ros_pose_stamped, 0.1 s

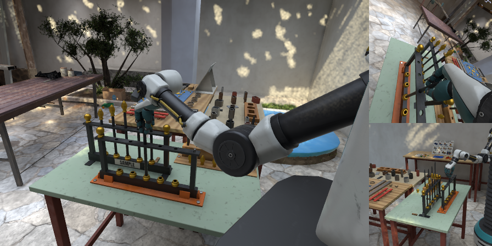R 661 -164 265, 5 -2 -100, 100 3 5, 3, tips 14 38 124, 21 56 126, 4 54 125, -12 49 122, -28 52 109. Base. Camera 58 233 585, 66 -66 -38, -70 -72 4
pose: {position: {x: 0.6606, y: -0.1644, z: 0.2648}, orientation: {x: 0.697, y: 0.716, z: 0.009, w: 0.026}}
gripper: {position: 0.0026}
thumb: {thumb_x: 0.0143, thumb_y: 0.0378, thumb_z: 0.1245}
index: {index_x: 0.0212, index_y: 0.0564, index_z: 0.1258}
middle: {middle_x: 0.0041, middle_y: 0.0543, middle_z: 0.1252}
ring: {ring_x: -0.0121, ring_y: 0.0493, ring_z: 0.1219}
little: {little_x: -0.0279, little_y: 0.0515, little_z: 0.1092}
base: {forward: 0.0000, left: 0.0000, turn_left: 0.000}

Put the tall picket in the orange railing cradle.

pose: {position: {x: 0.6599, y: -0.1647, z: 0.2590}, orientation: {x: 0.698, y: 0.716, z: 0.009, w: 0.026}}
gripper: {position: 0.0000}
thumb: {thumb_x: 0.0160, thumb_y: 0.0490, thumb_z: 0.1207}
index: {index_x: 0.0204, index_y: 0.0459, index_z: 0.1218}
middle: {middle_x: 0.0043, middle_y: 0.0512, middle_z: 0.1237}
little: {little_x: -0.0278, little_y: 0.0515, little_z: 0.1092}
base: {forward: -0.0001, left: -0.0002, turn_left: 0.000}
